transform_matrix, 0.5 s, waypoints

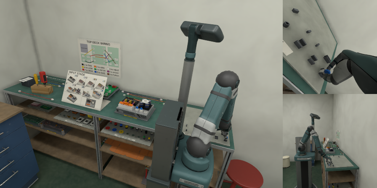R 262 412 42, 35 6 -93, 5 100 9, 5, tips 15 32 124, 16 62 126, 6 43 74. Base. Camera -9 -736 867, -27 85 -45, 94 33 4
matrix: -0.934 0.052 0.352 0.262 0.079 0.995 0.061 0.412 -0.347 0.085 -0.934 0.042; gripper: 0.005; thumb: 0.015 0.032 0.124; index: 0.016 0.062 0.126; middle: 0.006 0.043 0.074
base: 0.000 0.000 0.000

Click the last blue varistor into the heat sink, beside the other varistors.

matrix: -0.935 0.049 0.351 0.262 0.077 0.995 0.066 0.412 -0.346 0.089 -0.934 0.042; gripper: 0.000; thumb: 0.015 0.041 0.124; index: 0.017 0.050 0.125
